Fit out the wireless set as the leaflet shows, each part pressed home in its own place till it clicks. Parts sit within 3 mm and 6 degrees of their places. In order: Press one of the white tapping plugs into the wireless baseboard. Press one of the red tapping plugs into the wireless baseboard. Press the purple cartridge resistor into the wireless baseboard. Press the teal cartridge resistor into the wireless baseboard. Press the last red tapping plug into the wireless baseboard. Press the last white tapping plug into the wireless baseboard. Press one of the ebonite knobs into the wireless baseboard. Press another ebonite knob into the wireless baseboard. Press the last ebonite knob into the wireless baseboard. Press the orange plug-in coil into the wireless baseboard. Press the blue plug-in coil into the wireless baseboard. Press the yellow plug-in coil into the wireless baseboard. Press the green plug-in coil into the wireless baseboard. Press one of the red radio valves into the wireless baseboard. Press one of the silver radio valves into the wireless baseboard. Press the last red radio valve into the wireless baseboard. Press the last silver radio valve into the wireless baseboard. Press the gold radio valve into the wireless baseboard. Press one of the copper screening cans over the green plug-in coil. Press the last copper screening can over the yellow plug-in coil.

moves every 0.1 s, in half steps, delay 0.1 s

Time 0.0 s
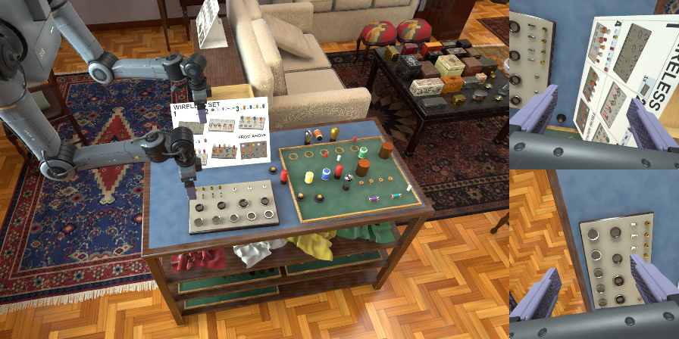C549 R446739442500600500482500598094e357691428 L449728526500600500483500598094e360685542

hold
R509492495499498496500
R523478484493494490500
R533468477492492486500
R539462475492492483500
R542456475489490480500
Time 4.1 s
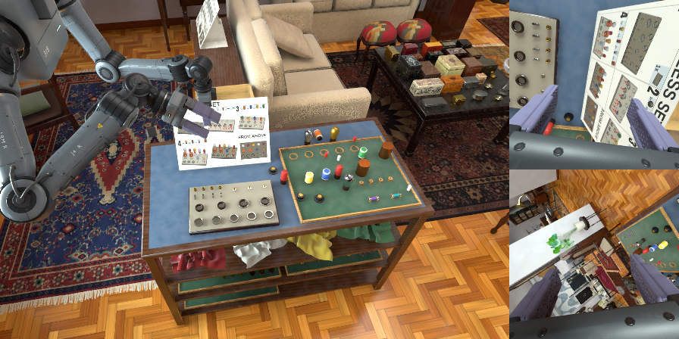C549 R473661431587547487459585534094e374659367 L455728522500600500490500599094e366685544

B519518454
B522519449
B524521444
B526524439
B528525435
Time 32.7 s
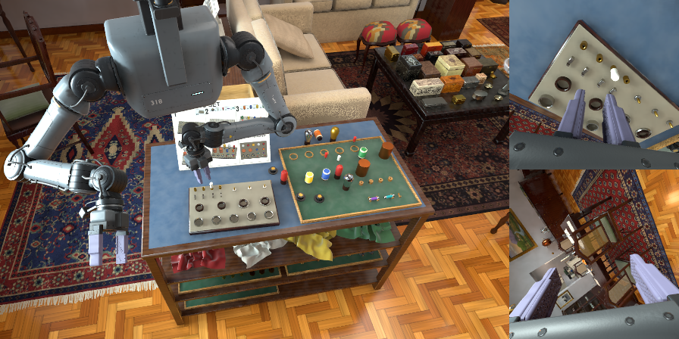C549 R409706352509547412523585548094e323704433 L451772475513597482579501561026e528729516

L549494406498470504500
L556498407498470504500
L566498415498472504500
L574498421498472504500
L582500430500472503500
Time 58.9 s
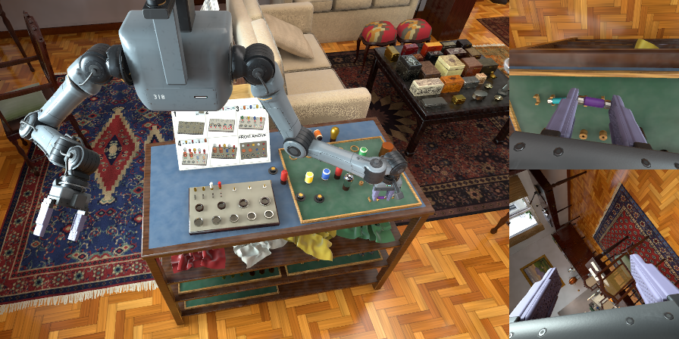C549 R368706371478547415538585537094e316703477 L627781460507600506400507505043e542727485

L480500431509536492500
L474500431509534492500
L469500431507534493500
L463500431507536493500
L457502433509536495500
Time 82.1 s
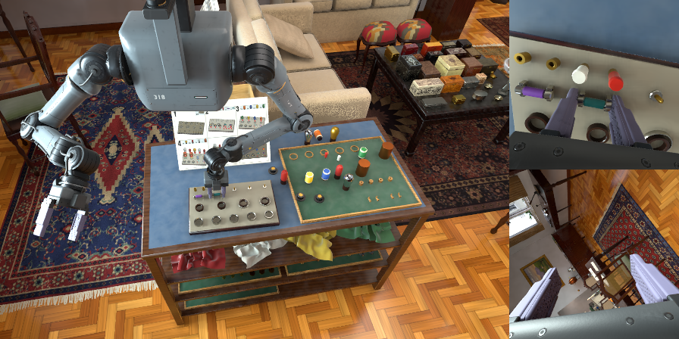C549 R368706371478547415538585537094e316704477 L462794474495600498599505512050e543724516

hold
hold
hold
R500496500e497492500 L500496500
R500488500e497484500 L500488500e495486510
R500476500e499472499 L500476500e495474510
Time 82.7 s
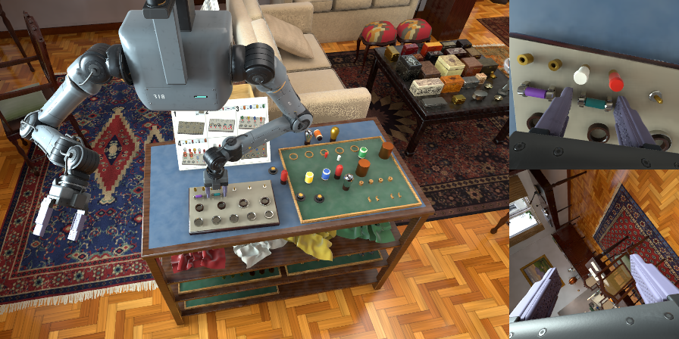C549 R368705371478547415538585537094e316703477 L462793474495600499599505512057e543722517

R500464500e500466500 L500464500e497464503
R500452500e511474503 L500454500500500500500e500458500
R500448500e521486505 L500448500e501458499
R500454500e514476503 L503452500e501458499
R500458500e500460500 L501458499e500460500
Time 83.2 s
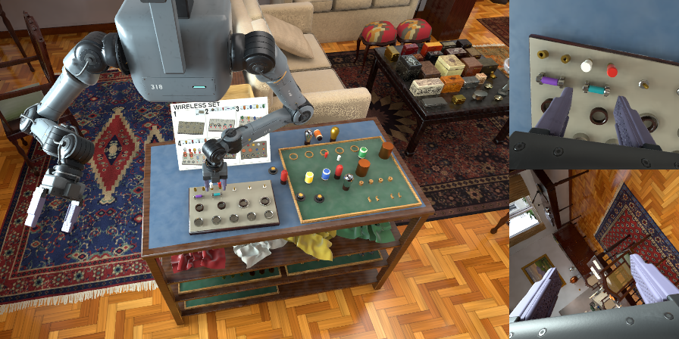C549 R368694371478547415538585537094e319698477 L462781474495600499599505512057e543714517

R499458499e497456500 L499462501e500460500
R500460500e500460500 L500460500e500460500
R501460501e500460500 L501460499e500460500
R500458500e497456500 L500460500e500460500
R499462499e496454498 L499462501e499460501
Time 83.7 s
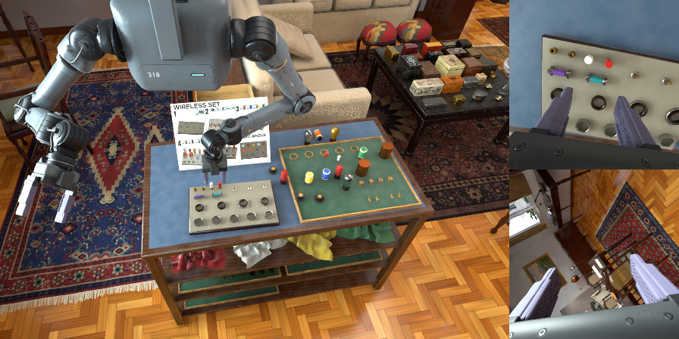C549 R368681371478547415538585537094e319685478 L462769474495600499599505512057e543700517

R500462500e497456500 L500462500e499460501
R500458500e501462501 L500460500e500460500
R501462501e500460500 L500462500e500460500
R500464500e492450497 L500464500e497460500
R499470499e476430495 L499472499e496460501
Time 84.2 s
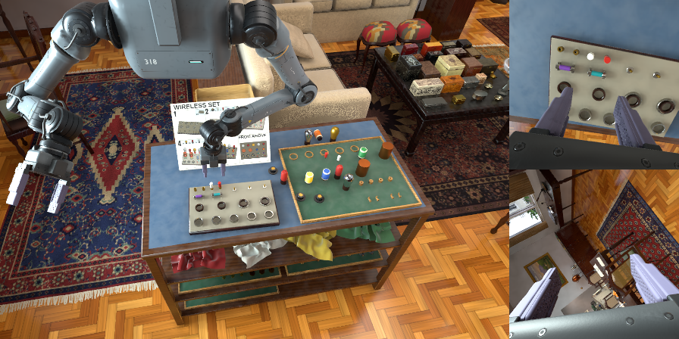C549 R369672371478547415538585537094e319676477 L462760474495600499599505512057e543692517

R500484500e480448496 L499484501e497474503
Re493482498 L500494500
hold
R500500500
hold
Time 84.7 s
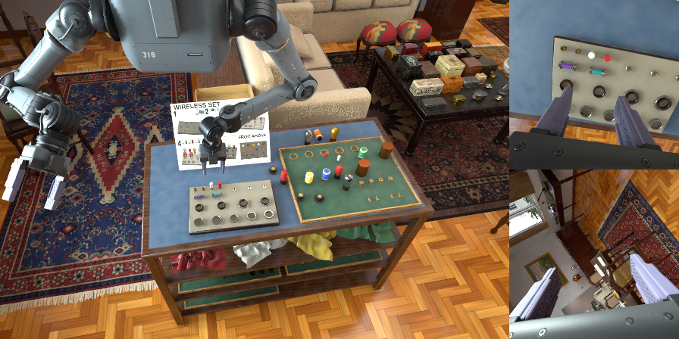C549 R368669371478547415538585537094e315665477 L462757474495600499599505512057e542686517

hold
B498500504
B493499517
B487498534
B480497549
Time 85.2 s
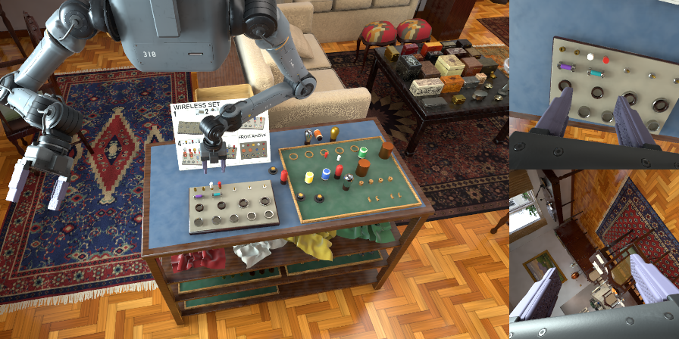C549 R373668371481547414537585538094e316666475 L462756476495600499599505516057e542686521

B476497558
B476497559
B479498553
B484499540
B491500522
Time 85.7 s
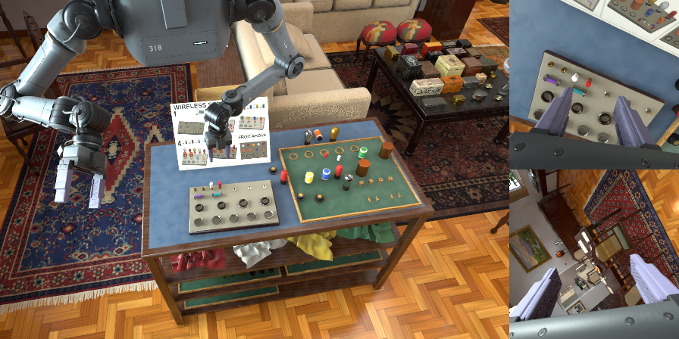C549 R400669371499547412528585545094e323666462 L466756494495600498593505536057e535686552

B496500511
B494501517
B487502534
B480503550
B476504558
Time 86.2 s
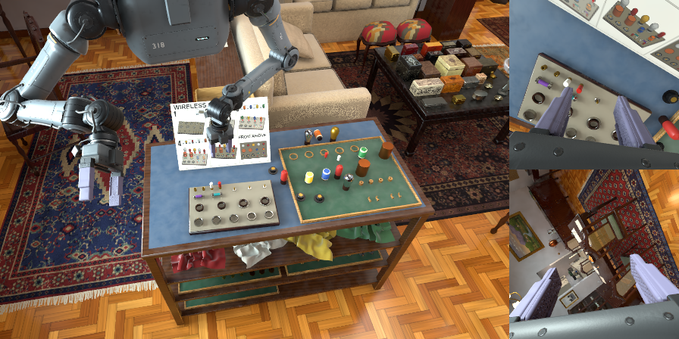C549 R413669373507547412524585547094e327666457 L467756501496600498589505544057e530686566

B476504559
B479504552
L500500500 B485503540
B492501522
hold
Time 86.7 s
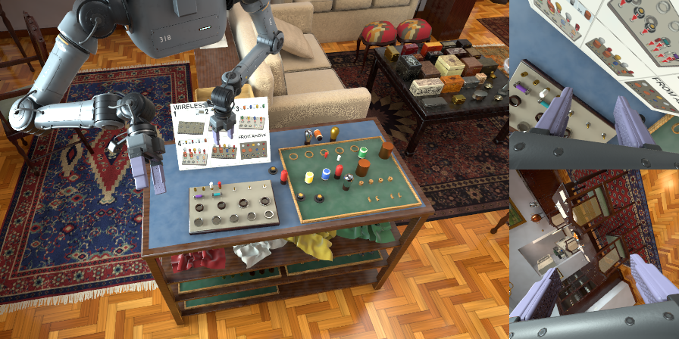C549 R440669382524547415514585551094e341666447 L469757519496600497579505560057e518686595

hold
hold
hold
hold
L530506503500496500494
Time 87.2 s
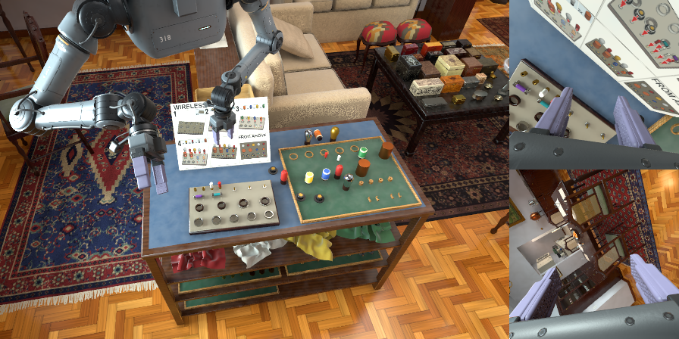C549 R440669382524547415514585551094e341666447 L469756518496600497579505561057e517686596

L562514505500492500500
L584518512500488500500
L597522511501486499500
L604524513501486499494
L607524513500484497500
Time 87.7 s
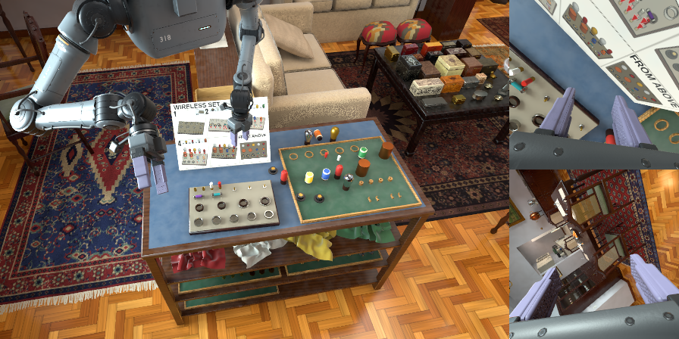C549 R440669382524547415514585551094e341666447 L488761520496600497573505568047e497682608

L607522516500484497494
L608522514500486497500
L607524513501486499494
L606522511503486497500
L606522511503486497494
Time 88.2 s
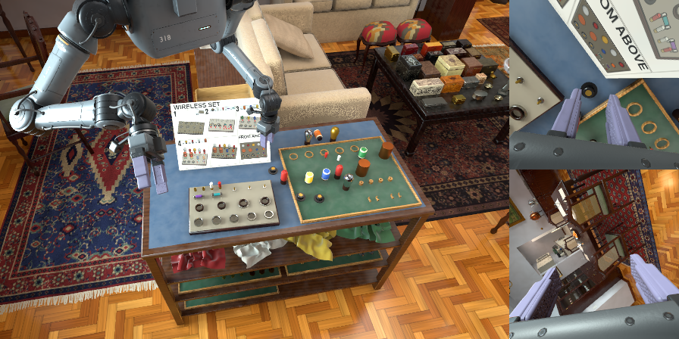C549 R440669382524547415514585551094e341666447 L517768524497600498563504578035e467685595

L606522514501484499500
L603522511501484499500
L603522511500486497500
L607520513500486497500
L606522514501484499500
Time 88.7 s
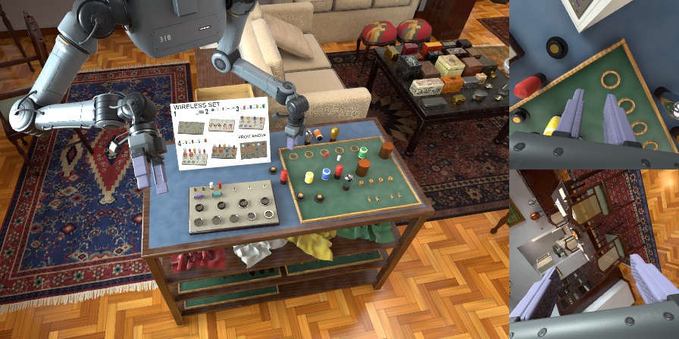C549 R440669382524547415514585551094e341666447 L546774527499600498551502586029e472694575

L604522513501486499503
L603522514501486499500
L596524512501486499500
L589524511501488499500
L573524509501490499503e575498496
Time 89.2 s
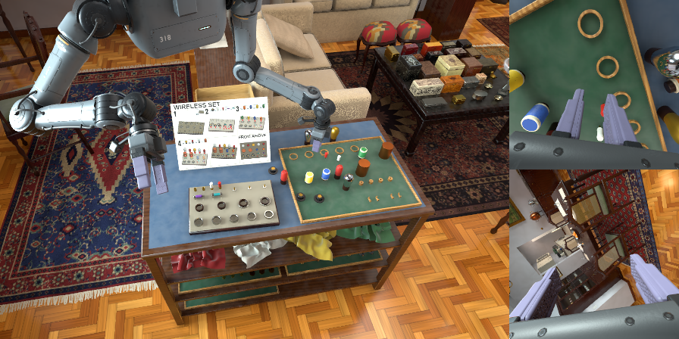C549 R440669382524547415514585551094e341666447 L574781530499600499539501592031e493699564

L555524506501492499496
L531524504
L511522500499498499500
L501514501
hold
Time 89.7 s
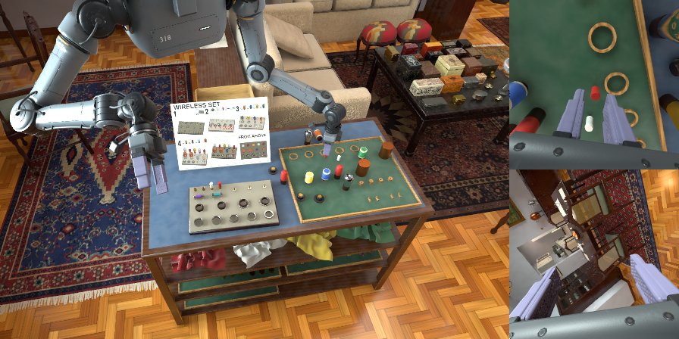C549 R440669382524547415514585551094e341666447 L584787531500600499535501594028e507698563

L500500500
hold
hold
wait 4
L500500497
hold
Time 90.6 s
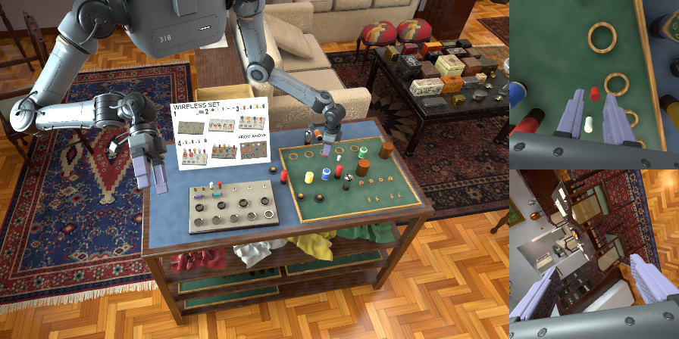C549 R440669382524547415514585551094e341666447 L584787531500600499535501594028e507698563

hold
hold
L500516503503500500500
L500532506
L501532504
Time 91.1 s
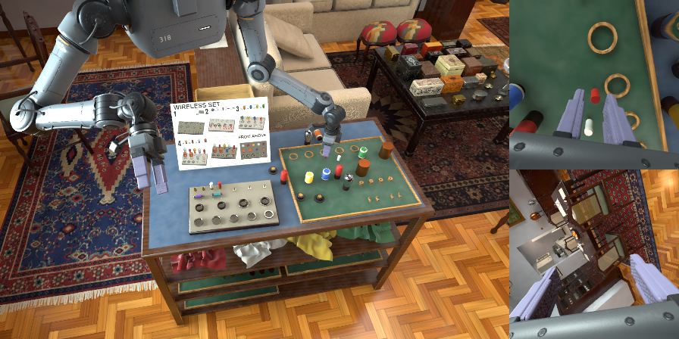C549 R440669382524547415514585551094e341666447 L584790531500600500535500594028e508698563

L500524503
L500512500
hold
hold
L500500500500498500494
hold
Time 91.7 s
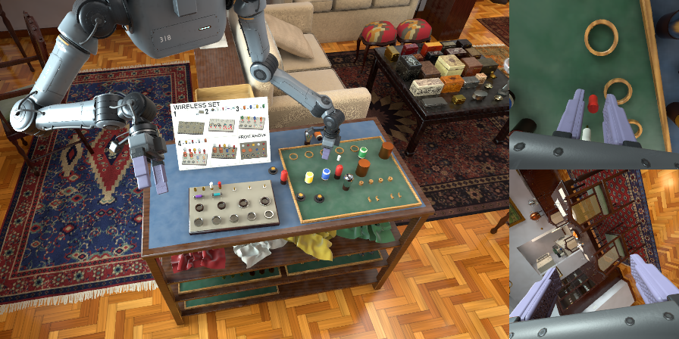C549 R440669382524547415514585551094e341666447 L584794532500600500535500594028e511697563

hold
hold
hold
L500500500500500500494
hold
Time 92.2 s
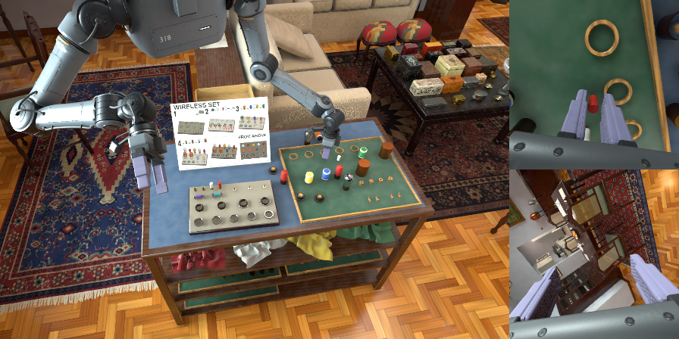C549 R440669382524547415514585551094e341666447 L584794532500600500534500594022e511697563

L500500500500500500494
hold
L500500500500500500496
hold
L500500500500500500496
L500500500500500500504
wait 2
L500482500
L500460500
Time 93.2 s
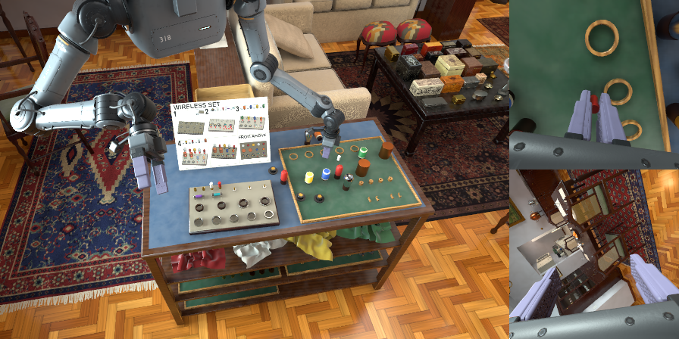C549 R440669382524547415514585551094e341666447 L584794532500600500534500594013e511697563

L500444500
L499442499
L500464500
L499488501
hold
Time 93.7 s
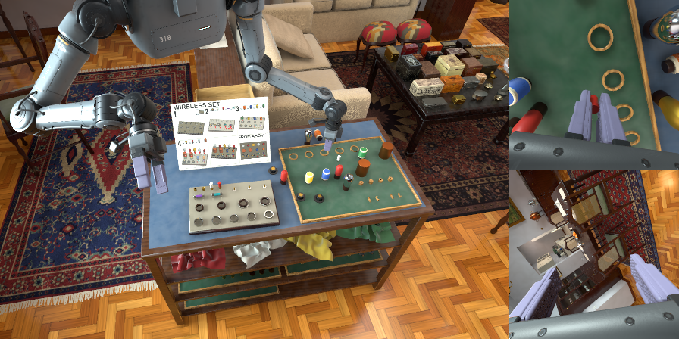C549 R440669382524547415514585551094e341666447 L584782532500600500534500594013e505698563

hold
L474490489500502500500
L444480478500504500500
L416484468500506500500
L405488465500506500500
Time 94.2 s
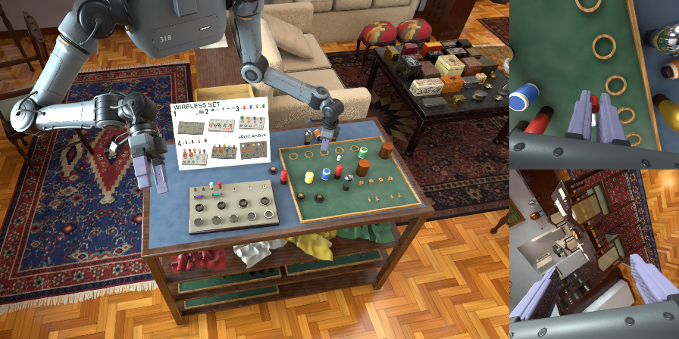C549 R440669382524547415514585551094e341666447 L578779530500600500535500594013e499699563

L399492465500506500500
L398496463500506500500
L398498463499506501500
L397498462499506501500
L397498462500506500500
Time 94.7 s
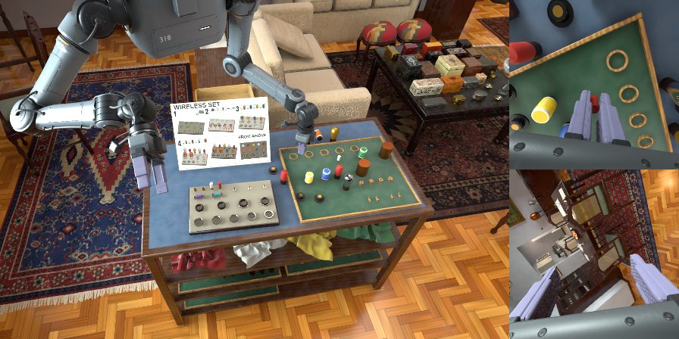C549 R440669382524547415514585551094e341666447 L551777520500600500541499591013e482697573

L400498462500506500500
L401498464499506501500
L400498462499506501500
L398498463500506500500
L398498463500508500500
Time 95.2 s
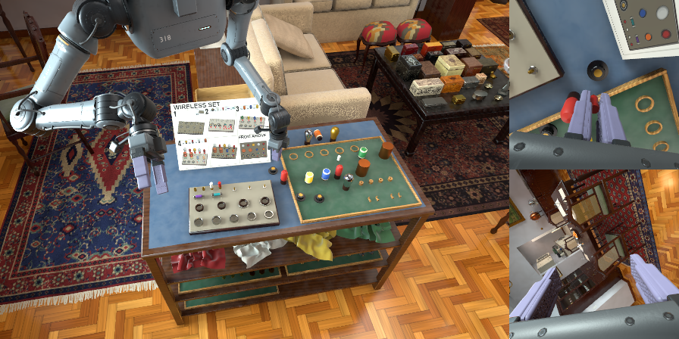C549 R440669382524547415514585551094e341666447 L522776510501600500546500589013e481693586

L398498463499508501500
L398498461500506503500
L397498462501506501500
L397498462500506500500
L398498463499506501500
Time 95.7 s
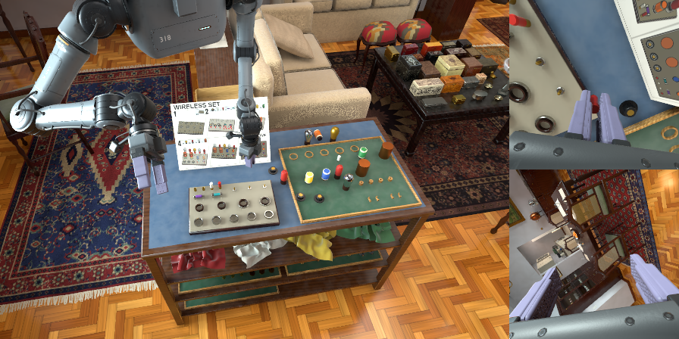C549 R440669382524547415514585551094e341666447 L494776500501600501551499586013e492694586

L398498463499506501500
L397496462500506500500
L397498462500506500500
L398500463501506501500
L398504463500506503500
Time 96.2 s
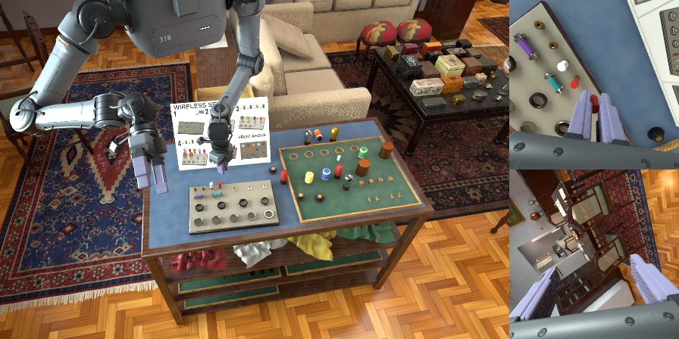C549 R440668382524547415514585551094e341666447 L466775491501600500556499583013e496698572

L404510464499506501500
L414516468500506500500
L432526476500506500500e462496453
L454534483
L479534492
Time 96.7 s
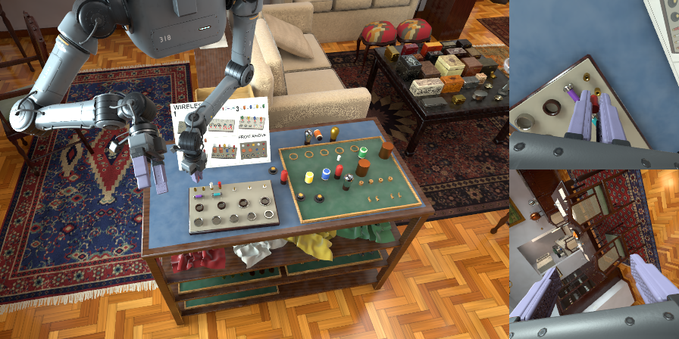C549 R440668382524547415514585551094e341666447 L441779482501600500560499580013e485698555

L493526498
L499514501
hold
hold
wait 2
L501508501501500501500
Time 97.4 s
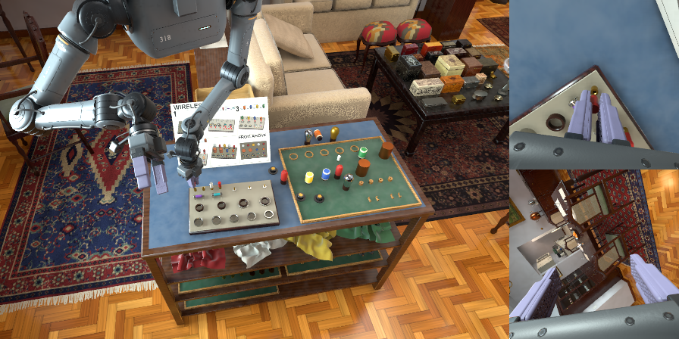C549 R440669382524547415514585551094e341666447 L438785481501600500561500579013e482698553

L501514501503500503500
L501514501
L500514500
L500516500
L500516500
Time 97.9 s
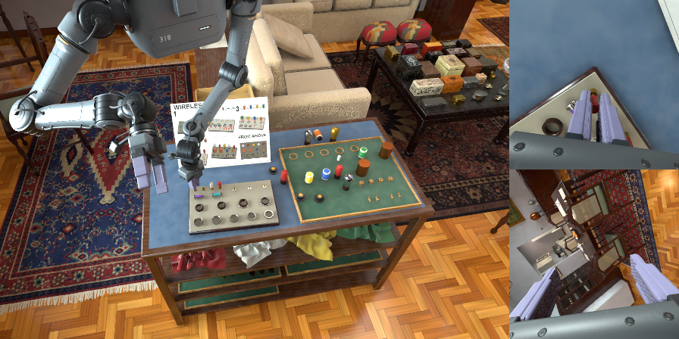C549 R440669382524547415514585551094e341666447 L438788481499600501561499579013e480698552

L500518500
L500522500
L500516500
hold
hold
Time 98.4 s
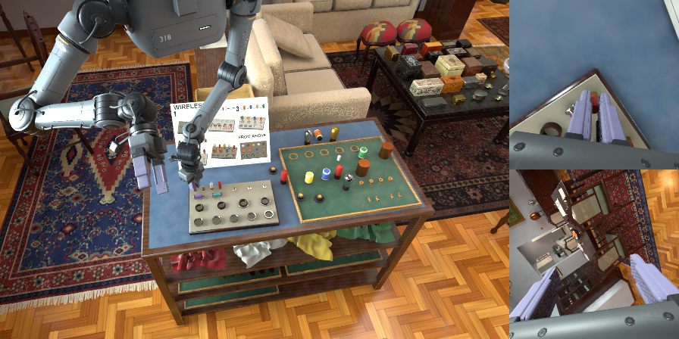C549 R440669382524547415514585551094e341665446 L438790481499600501561499579013e479697551

L501506501
L501500501
L501498501
hold
hold
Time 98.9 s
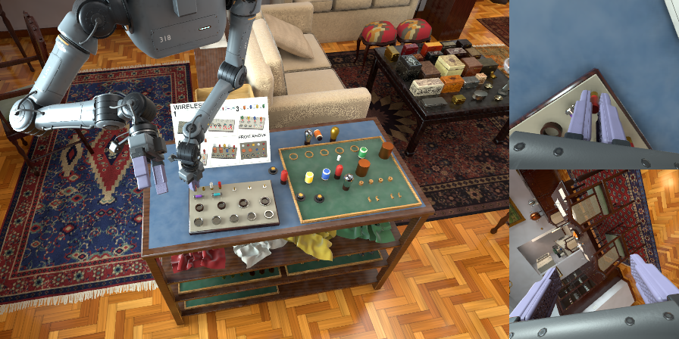C549 R440669382524547415514585551094e341666447 L438790481499600501561500579012e479697551

L501498501500500500515
hold
hold
hold
hold
hold
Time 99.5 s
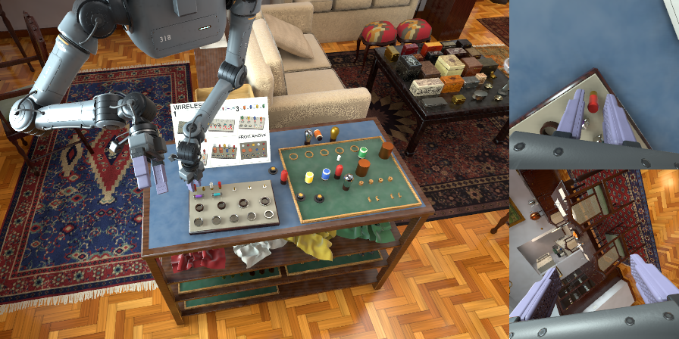C549 R440669382524547415514585551094e341666447 L439790481499600501561500579027e479697552

hold
hold
L503470500
L511442503
L540440514500498500500
L573454523500496500500
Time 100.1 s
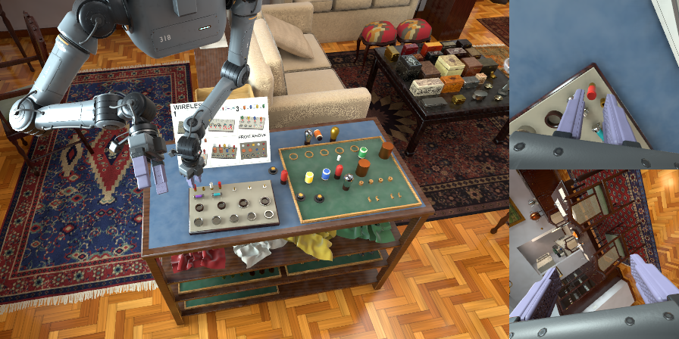C549 R440668382524547415514585551094e341666447 L442781482499600501560500580027e485698557

L594472528500494500500
L601486529501494499500
L601496529501496499500
L602500531500496500500
L602504531500494500500
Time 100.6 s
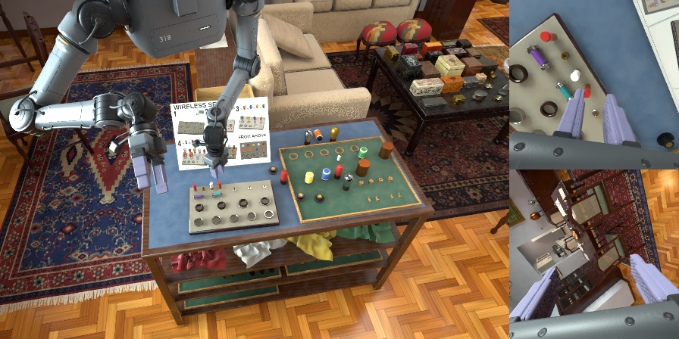C549 R440669382524547415514585551094e341666447 L466776489499600501557500582027e493698569

L599506531500494500500
L599504528499494499500
L601504529500494497500
L602506531501494499500
L599504528500494500500
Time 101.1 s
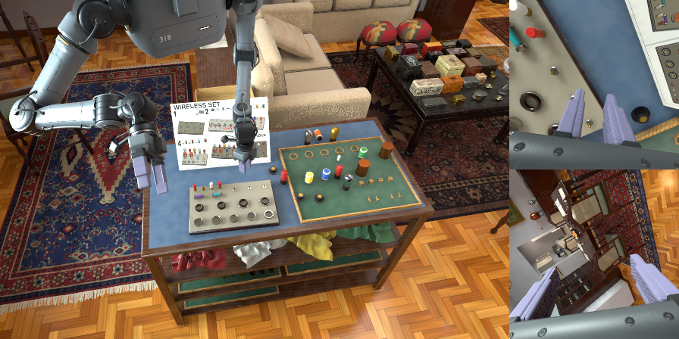C549 R440669382524547415514585551094e341666447 L494778497499600501552500585027e491695582

L598504529
L601504529499496499500e483500497
L601506529500494497500
L602506531501494499500
L601504529500494500500
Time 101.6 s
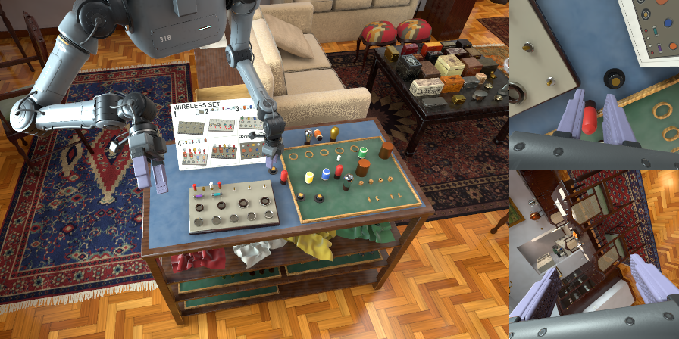C549 R440669382524547415514585551094e341666447 L522779505500600501548500588027e484695582

L599504528500494500500
L599504531500494500500
L601504529500494497500
L601504529500494497500
L601502529500494500500
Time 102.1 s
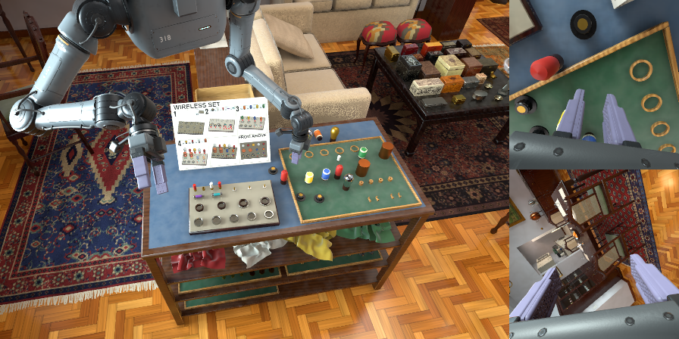C549 R440669382524547415514585551094e341666447 L550780513500600500543500590027e486697572

L601502529500494500500
L601504529501494499500
L601506532501494499500
L598506529
L592506526499496499500
